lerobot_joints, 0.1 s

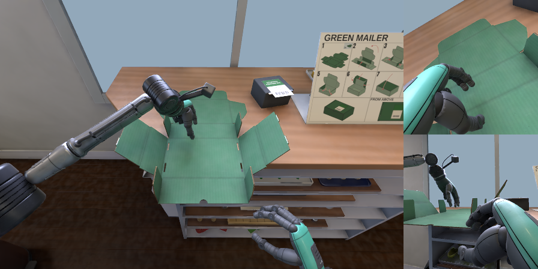R joints -53 42 -8 125 18 33 35, 265 -136 3, 52 73 -44, 73 -11 67, 37, tips 15 20 124, 21 72 125, 4 72 125, -12 75 122, -27 78 109. L joints 54 28 -56 97 36 -76 59, 548 30 50, -8 -22 -97, -100 0 8, 54, tips 15 -15 124, 23 -84 126, 6 -84 125, -10 -40 66, -21 -39 59. Torso joints 290. Base. Head 0 42. Camera 117 0 475, 69 0 -73, 0 -100 0
{"right_j1.pos": -53.3, "right_j2.pos": 42.1, "right_j3.pos": -7.6, "right_j4.pos": 124.7, "right_j5.pos": 18.1, "right_j6.pos": 33.5, "right_j7.pos": 35.0, "right_grip.pos": 38, "right_thumb_x.pos": 15.1, "right_thumb_y.pos": 20.3, "right_thumb_z.pos": 124.5, "right_index_x.pos": 20.7, "right_index_y.pos": 71.9, "right_index_z.pos": 125.4, "right_middle_x.pos": 4.1, "right_middle_y.pos": 72.3, "right_middle_z.pos": 125.1, "right_ring_x.pos": -12.4, "right_ring_y.pos": 74.8, "right_ring_z.pos": 121.9, "right_little_x.pos": -27.4, "right_little_y.pos": 77.6, "right_little_z.pos": 109.2, "left_j1.pos": 54.1, "left_j2.pos": 27.5, "left_j3.pos": -55.7, "left_j4.pos": 96.9, "left_j5.pos": 35.6, "left_j6.pos": -76.2, "left_j7.pos": 58.9, "left_grip.pos": 57, "left_thumb_x.pos": 15.1, "left_thumb_y.pos": -14.7, "left_thumb_z.pos": 124.4, "left_index_x.pos": 23.4, "left_index_y.pos": -83.8, "left_index_z.pos": 125.8, "left_middle_x.pos": 6.3, "left_middle_y.pos": -84.0, "left_middle_z.pos": 125.5, "left_ring_x.pos": -9.7, "left_ring_y.pos": -40.1, "left_ring_z.pos": 65.5, "left_little_x.pos": -21.3, "left_little_y.pos": -39.3, "left_little_z.pos": 59.1, "t1.pos": 289.9, "forward.pos": 0.0, "left.pos": 0.0, "turn_left.pos": 0.0, "pan.pos": -0.1, "tilt.pos": 42.0}

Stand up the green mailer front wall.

{"right_j1.pos": -50.7, "right_j2.pos": 38.7, "right_j3.pos": -10.9, "right_j4.pos": 122.3, "right_j5.pos": 13.1, "right_j6.pos": 38.0, "right_j7.pos": 29.1, "right_grip.pos": 36, "right_thumb_x.pos": 15.0, "right_thumb_y.pos": 20.7, "right_thumb_z.pos": 124.5, "right_index_x.pos": 20.7, "right_index_y.pos": 70.0, "right_index_z.pos": 125.4, "right_middle_x.pos": 4.1, "right_middle_y.pos": 71.6, "right_middle_z.pos": 125.0, "right_ring_x.pos": -12.4, "right_ring_y.pos": 71.6, "right_ring_z.pos": 121.9, "right_little_x.pos": -27.5, "right_little_y.pos": 73.7, "right_little_z.pos": 109.3, "left_j1.pos": 55.0, "left_j2.pos": 26.8, "left_j3.pos": -55.5, "left_j4.pos": 95.0, "left_j5.pos": 36.9, "left_j6.pos": -76.7, "left_j7.pos": 57.8, "left_grip.pos": 52, "left_thumb_x.pos": 15.1, "left_thumb_y.pos": -17.7, "left_thumb_z.pos": 124.0, "left_index_x.pos": 23.4, "left_index_y.pos": -80.6, "left_index_z.pos": 125.8, "left_middle_x.pos": 6.3, "left_middle_y.pos": -80.9, "left_middle_z.pos": 125.5, "left_ring_x.pos": -9.7, "left_ring_y.pos": -40.5, "left_ring_z.pos": 66.2, "left_little_x.pos": -21.4, "left_little_y.pos": -38.9, "left_little_z.pos": 59.7, "t1.pos": 289.9, "forward.pos": -0.1, "left.pos": 0.0, "turn_left.pos": 0.0, "pan.pos": -0.1, "tilt.pos": 41.9}
